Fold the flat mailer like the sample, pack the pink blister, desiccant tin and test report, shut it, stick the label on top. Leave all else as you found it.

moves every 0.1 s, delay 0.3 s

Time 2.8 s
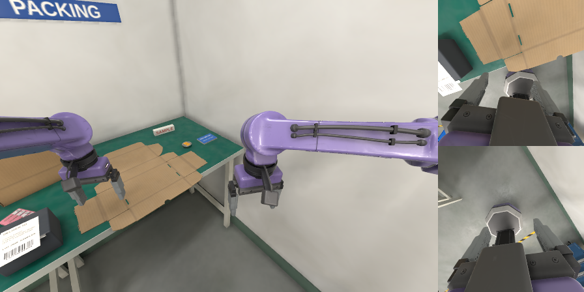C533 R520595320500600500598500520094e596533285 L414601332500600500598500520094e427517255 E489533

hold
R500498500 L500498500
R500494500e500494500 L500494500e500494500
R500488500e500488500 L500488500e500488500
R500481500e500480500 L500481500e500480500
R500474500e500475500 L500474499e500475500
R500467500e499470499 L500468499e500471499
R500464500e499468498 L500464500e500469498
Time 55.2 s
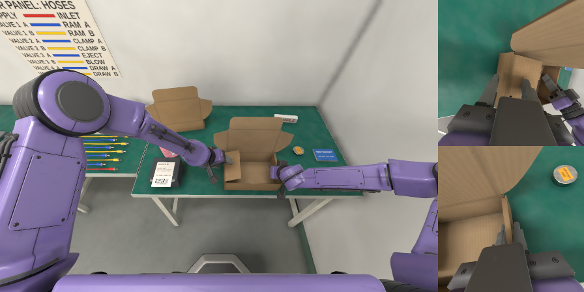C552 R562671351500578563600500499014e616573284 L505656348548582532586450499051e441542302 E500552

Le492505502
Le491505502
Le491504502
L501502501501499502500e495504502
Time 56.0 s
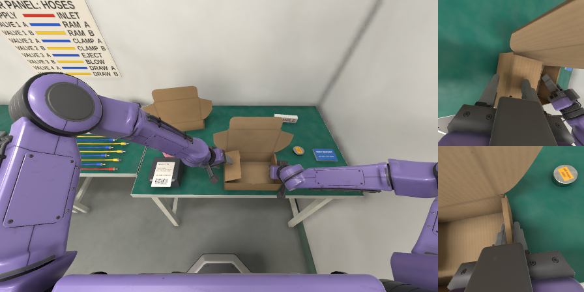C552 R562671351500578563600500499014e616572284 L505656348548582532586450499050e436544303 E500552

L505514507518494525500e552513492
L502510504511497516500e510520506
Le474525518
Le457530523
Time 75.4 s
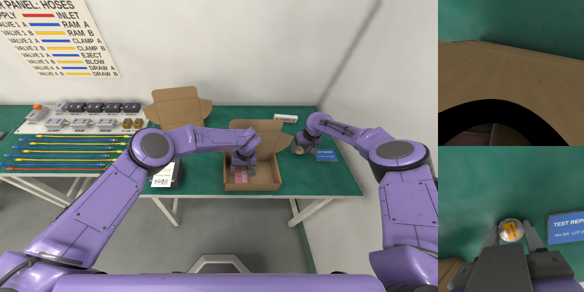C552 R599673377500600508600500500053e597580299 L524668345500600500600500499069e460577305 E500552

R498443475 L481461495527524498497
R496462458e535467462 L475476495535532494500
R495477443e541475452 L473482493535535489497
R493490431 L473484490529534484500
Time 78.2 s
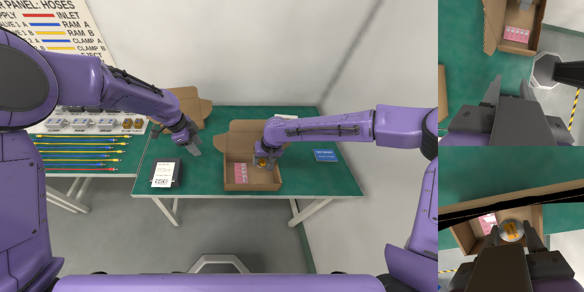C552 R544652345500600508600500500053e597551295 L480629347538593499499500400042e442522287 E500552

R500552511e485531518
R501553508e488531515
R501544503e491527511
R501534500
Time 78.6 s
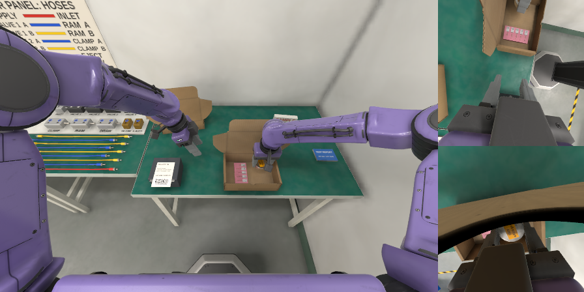C552 R544658347500600508600500500053e596553297 L480629347538593500499500400042e442522287 E500552

R500523499
R500515499501500500514
R500508500
hold
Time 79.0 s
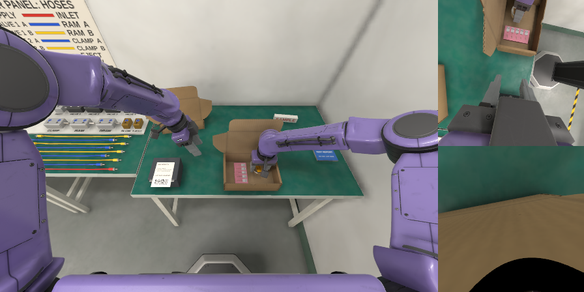C552 R544671348500600508600500500053e592561301 L480629347538593499499500400042e442522287 E500552

hold
R500499500
R500491500
R500481500
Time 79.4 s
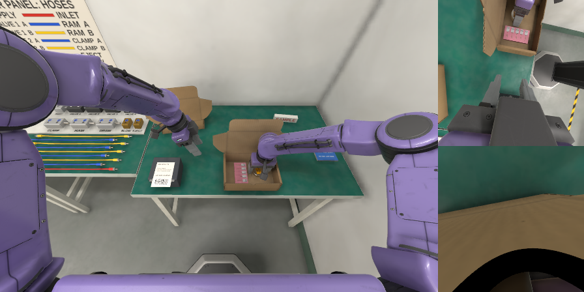C552 R544674348500600509600500500067e591563302 L480629347538593499499500400042e442522287 E500552

R500462500e510480491
R500446500e514472486
R502436499e517468482
R506435499499501500522e518467479
R517444497500506499500
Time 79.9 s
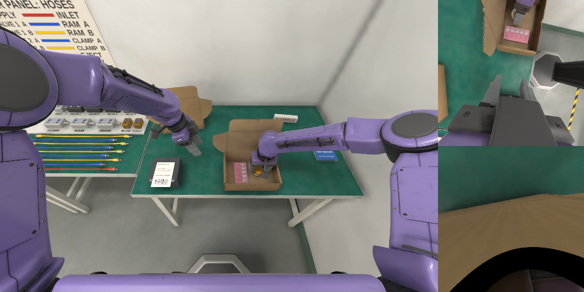C552 R544669348500600509600500500067e592560300 L480629347538593499499500400042e442522287 E500552

R529456497500513499500
R546472494501522498500
R559485493502529498500e528487471
R569494491503533497500e531493469
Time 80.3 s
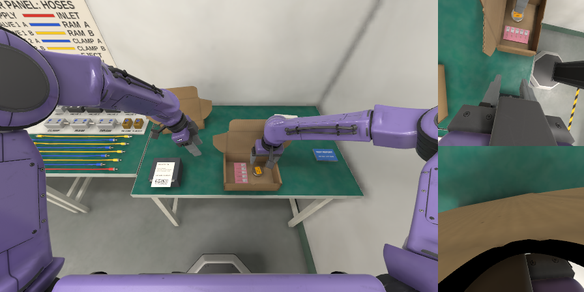C552 R546651348500600509600500498089e597551295 L480629347538593499499500400042e442522287 E500552

R573499491503534497500e531497469
R574500490502534496500e529499469
R574501491502534496500
R573502494503535496500
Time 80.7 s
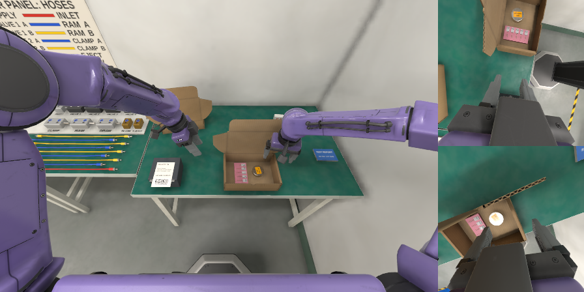C552 R561644346505599511596498473089e605546286 L480629347538593499499500400042e442522287 E500552

R572503500503535496500e516503481
R568505511503535497500
R564508522503535497500
R559511534503535497500
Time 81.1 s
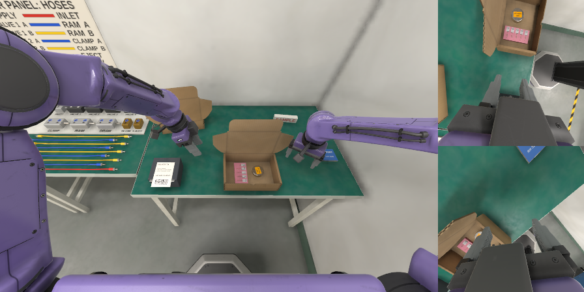C552 R583644344512599510581497441089e614545277 L480629347538593499499500400042e442522287 E500552

R555512542503535496500e481515532
R552513548503535496500e477523538
R551513550503534496500
R551514551503534496500
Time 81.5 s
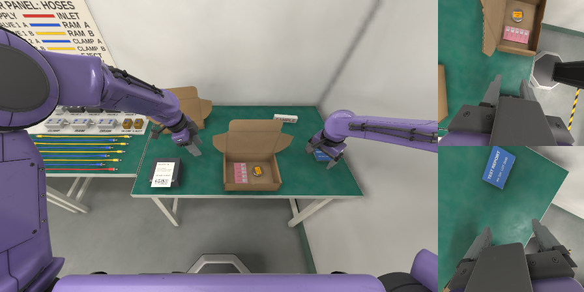C552 R603646349518598508554497416089e615547277 L480629347538593500499500400042e441522287 E500552

R548513549503533496500
R534510537503524497500
R519506522
hold
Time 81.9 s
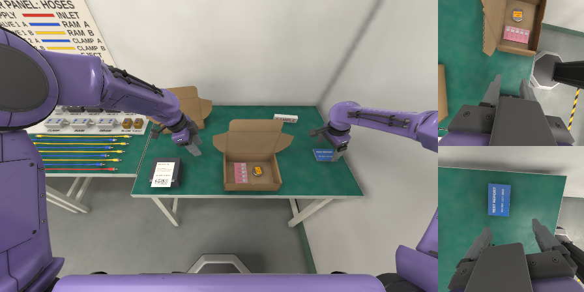C552 R620650363524597502520497402089e607555289 L480629347538593500499500400042e442522287 E500552

hold
R500500501501500500500 L500499499
hold
hold
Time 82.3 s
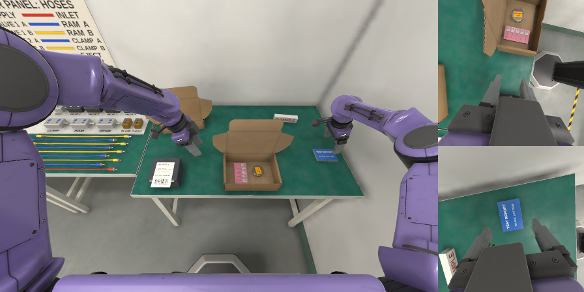C552 R628652372526597499499499400089e600565296 L480629347538593499499500400042e442522287 E500552

R504520500
R509538499
R509553498
R507556499
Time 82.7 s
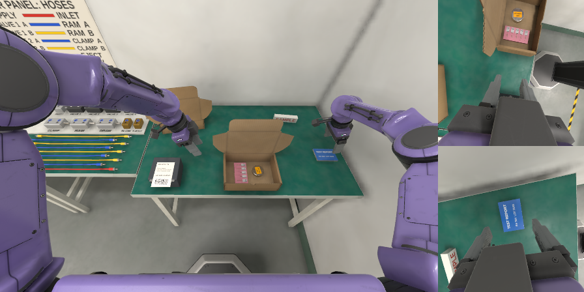C552 R628652372526597499499500400089e600566297 L480629347538593499499500400042e442522287 E500552

R503547500
R501535500500500500497
R500520500
R500510499501501500497
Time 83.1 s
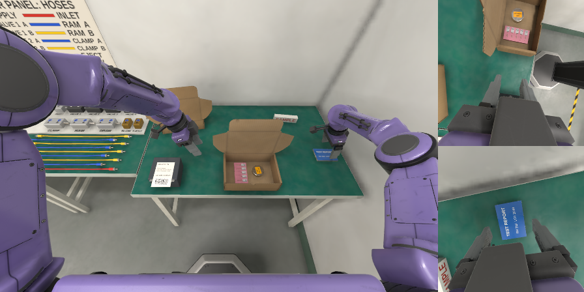C552 R631665372526597499499499400089e597575299 L480629347538593500499500400042e442522287 E500552

R500504500
R500502500
R500501500500500500500
R500500500500500500497
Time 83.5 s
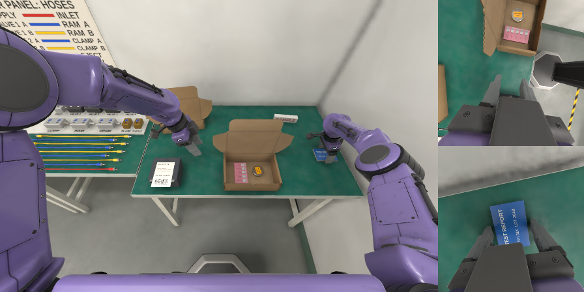C552 R631674372526597499499499400082e594584300 L480629347538593499499500400042e442522287 E500552

hold
R500500500500500500497
hold
R500500500500500500497
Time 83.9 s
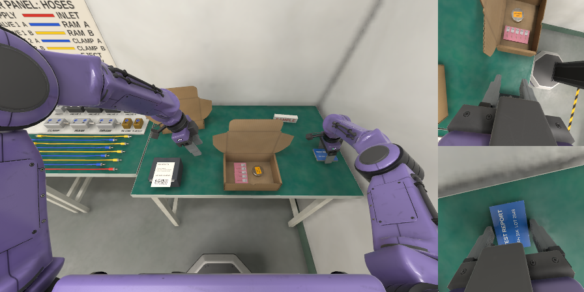C552 R631674372526597500498500400079e594584300 L480629347538593499499500400042e442522287 E500552

hold
R499500500500500500497
hold
R500500499500500500497
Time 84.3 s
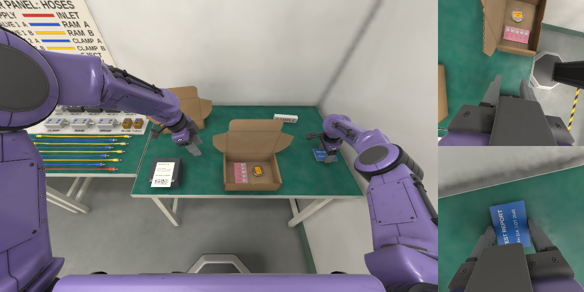C552 R631674372526597500498500400073e594585300 L480629347538593499499500400042e442522287 E500552

hold
R500500499500500500497
hold
R500499500
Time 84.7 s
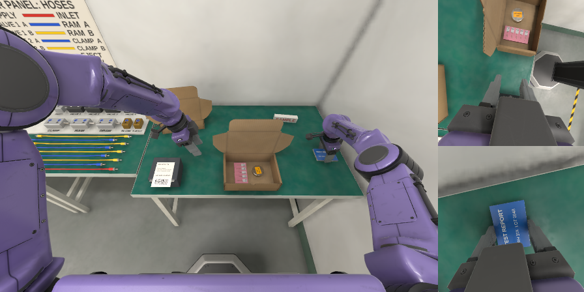C552 R631674372526597500498500400070e594585300 L480629347538593499499500400042e442522287 E500552

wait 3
R500500500
R500488500
R500467500e515471495
R500445500e520452492 Le501500500
R499431499e521444487
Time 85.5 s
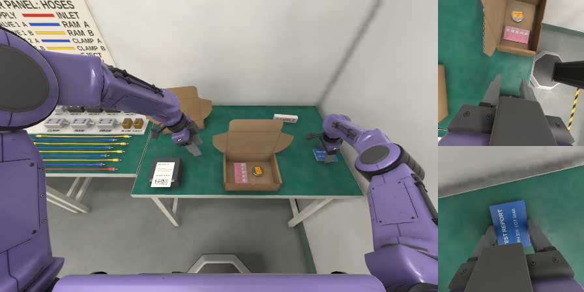C552 R631674372526597500498500400070e594584300 L480629347538593499499500400042e442522287 E500552

R495430496500498500500e519444485
R489437489499495500500
R479452481499489500500
R468468470499481500500
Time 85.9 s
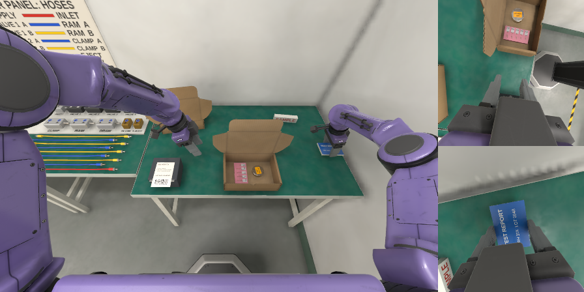C552 R631659372526597500498500400070e599573298 L480629347538593499499500400042e442522287 E500552

R457482461500474500500e527456460
R449492454500470500500e527464458
R444497451500468500500e525472459
R442500450499467500500e521479463
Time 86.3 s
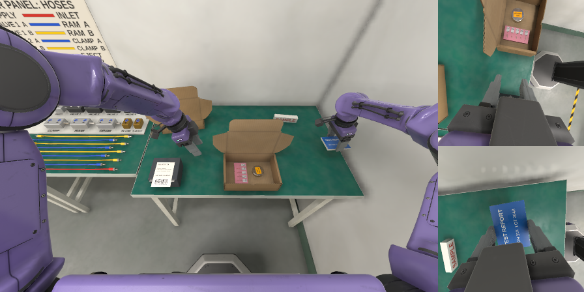C552 R625645366526597503510500400070e605557291 L480629347538593499499499400042e442522287 E500552

R439502454499467501500e516485470
R437503460499467501500e510490479
R433505471499467501500e501492492
R429506482499467500500e492495507
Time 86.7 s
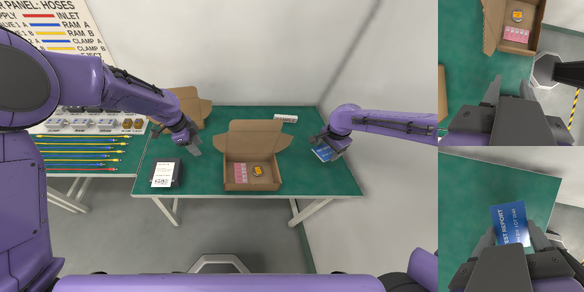C552 R609644352524596511542500409070e613547279 L480629347538593499499500400042e442522287 E500552

R426508492500467500500e484496518
R423508499500468500500e478498526
R422509502500468501500e473500530
R422509503499468501500e470502532
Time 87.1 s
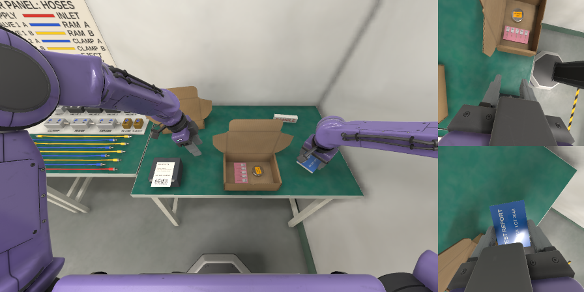C552 R589645344519596518570500429070e614543275 L480629347538593499499500400042e442522287 E500552

R421509503499467501500e468504533
R421509503500467501500e466506532
R421509503500467501500e464508532
R421509503500467501500e462510530
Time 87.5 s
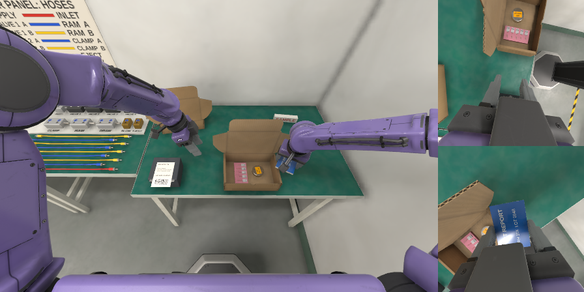C552 R566647344512597523590499455070e607543283 L480629347538593499499500400042e442522287 E500552

R433507502500473501500e467510525
R455505501500482501500
hold
R492501500
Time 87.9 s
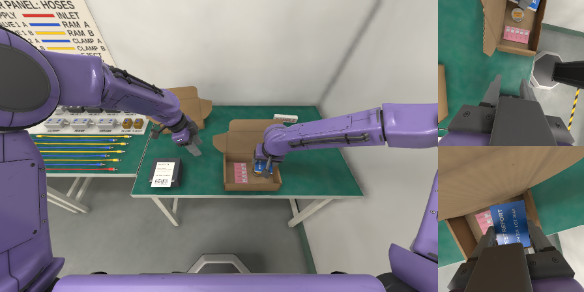C552 R542650345504597525599499488070e596545293 L480629347538593499499500400042e442522287 E500552

hold
hold
hold
hold
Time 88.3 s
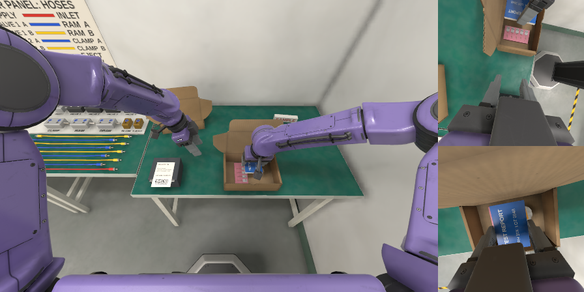C552 R534651345500597525600500500070e591546297 L480629347538593499499500400042e442522287 E500552

R500516497
R500531495
R500542494e490522513
R500541496e490524513
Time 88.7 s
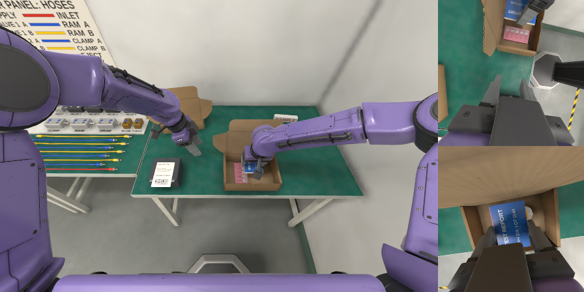C552 R534651345500597525600500500070e591547297 L480629347538593499499500400042e442522287 E500552

R499535498e492522511
R500529499e495518508
R500521499
R500515500501500500512
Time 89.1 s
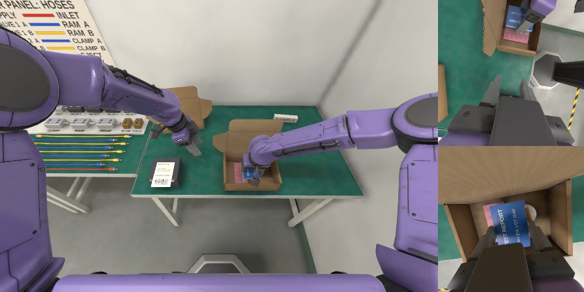C552 R534663344500597525600500500070e588551300 L480629347538593499499500400042e442522287 E500552

R500508500
hold
R500501500500500500500
R500499500
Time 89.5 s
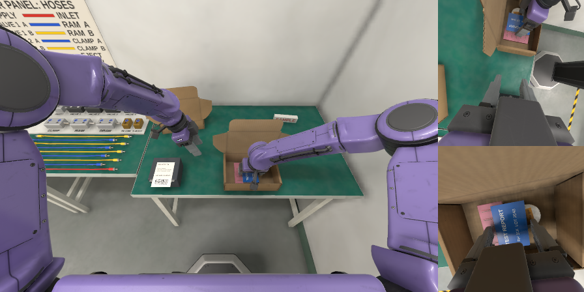C552 R534669344500597526600500500082e586556302 L480629347538593499499500400042e442522287 E500552

R500491500
R500480500
R500461500
R501446499500499500497e515469482
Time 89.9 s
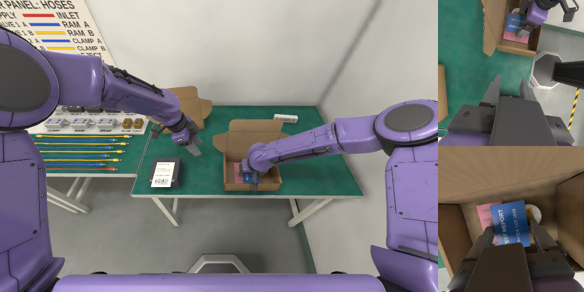C552 R534670344500597526600500500082e586557302 L480629347538593499499500400042e442522287 E500552

R507438499500496500500e526468475
R516440499500490500497
R530450499501476501500
R544462498502462502497
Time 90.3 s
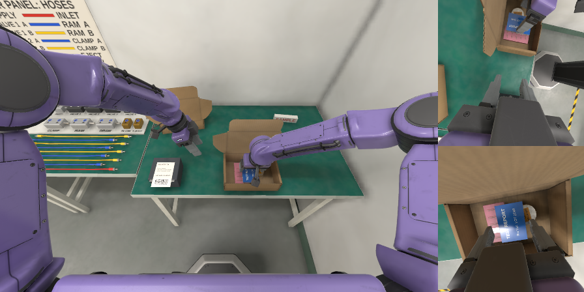C552 R534659344500597526600500500079e588551300 L480629347538593499499500400042e442522287 E500552

R556472497503451503500e577525442
R563479496503446504497e575538436
R567481496504444503500e564544436
R568482497504443503497
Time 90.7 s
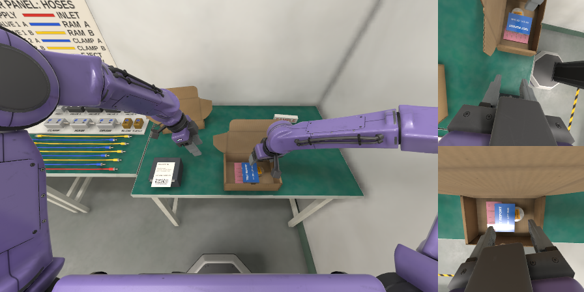C552 R543643344492596526597501525072e602545289 L480629347538593499499500400042e442522287 E500552

R567481501504442503500
R567480505503442503497
R566478510503441504500
R563477513503444504497
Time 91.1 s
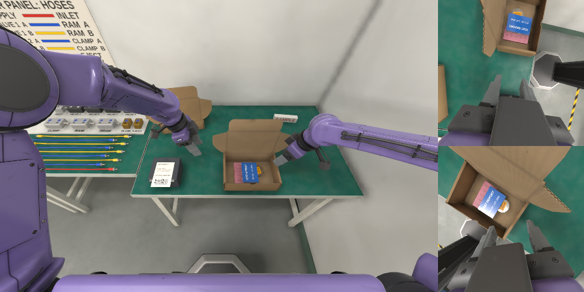C552 R562637343475595520568503573066e622557270 L480629347538593499499500400042e442522287 E500552

R546482511503458503500
R527488507502475502497
hold
R503498501501496500497
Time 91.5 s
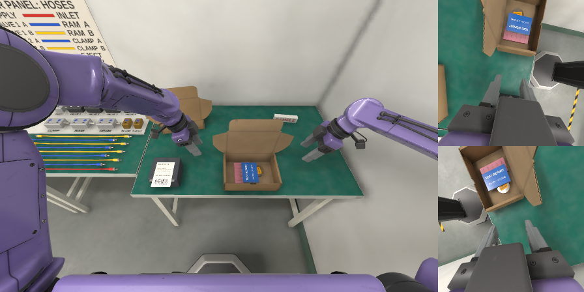C552 R582631345464593504515502599060e627562264 L480629347538593499499500400042e442522287 E500552

hold
R500500500500500500497
hold
R500500500500500500497
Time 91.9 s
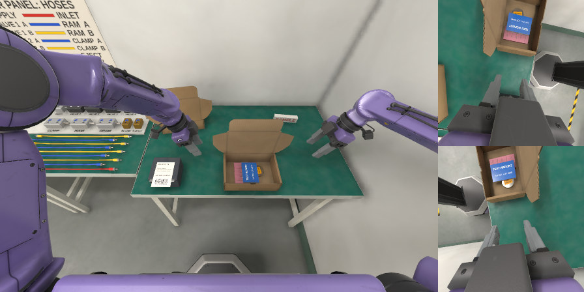C552 R587629346462593500500500600054e626562266 L480629347538593499499500400042e442522287 E500552

R500500500
R500500500500500499497
hold
R500500500500500500497 B496500500
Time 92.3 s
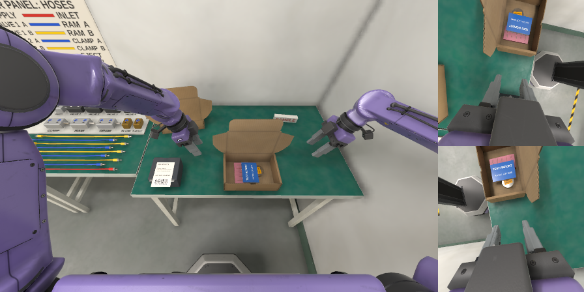C552 R587629346462593500500500600048e626562266 L480629347538593499499500400042e442522287 E500552

B485500500
B470500500
B461500500
B465500500
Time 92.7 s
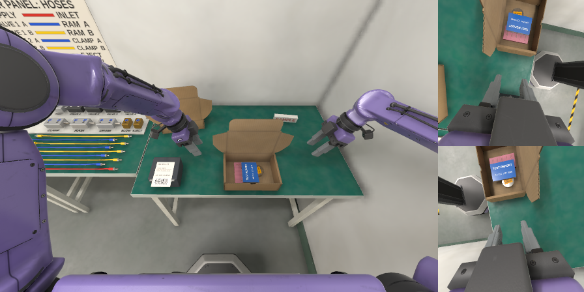C552 R587629346463593500500500600042e626562266 L480629347538593499499499400042e442522287 E500552

B480500500
R500502503499500500497
hold
hold
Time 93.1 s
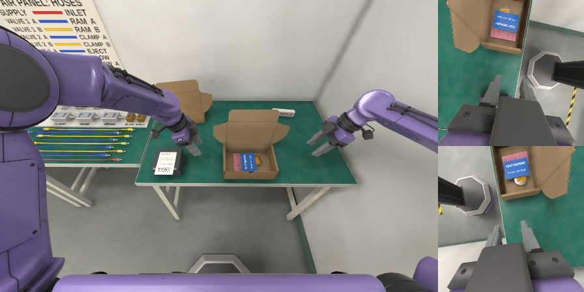C551 R587628348462593501500499600042e626562270 L480628348538593500499501400042e442522290 E500552

hold
hold
hold
hold
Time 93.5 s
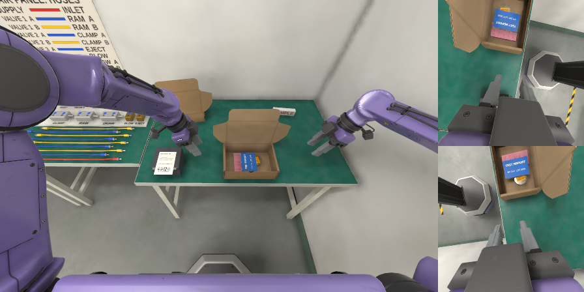C552 R587630346462593499500501600039e626562264 L480630346538593499499499400042e442522285 E500552

hold
hold
hold
hold
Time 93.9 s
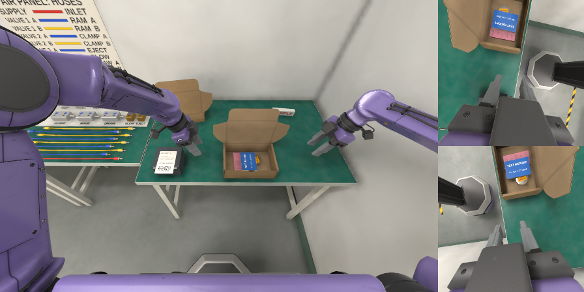C552 R587629346462593499500500600039e626562266 L480629347538593500499500400042e442522287 E500552

hold
hold
hold
hold
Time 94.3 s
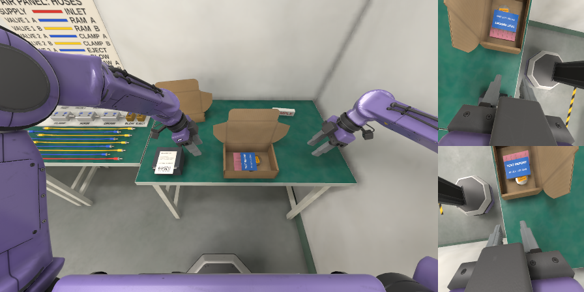C552 R587629347462593500500500600039e626562267 L480629347538593500499500400042e442522287 E500552

hold
R494494519500500500509 L505495519500500500506
R489490539 L511490538
R483486557501501500500 L516486556501500500500
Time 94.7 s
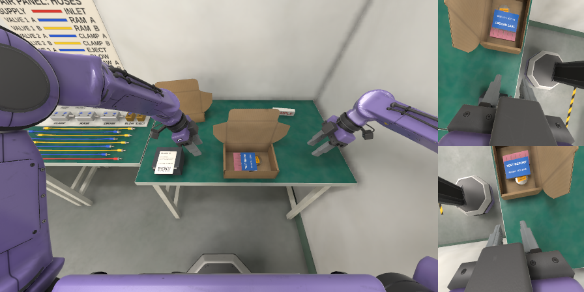C552 R587629346462593499500500600039e626562266 L480629347538593499499500400042e442522287 E500552

R481485565 L518485564
R480483567 L518484566
R479485563 L520485562
R472498547502501500500 L526499545
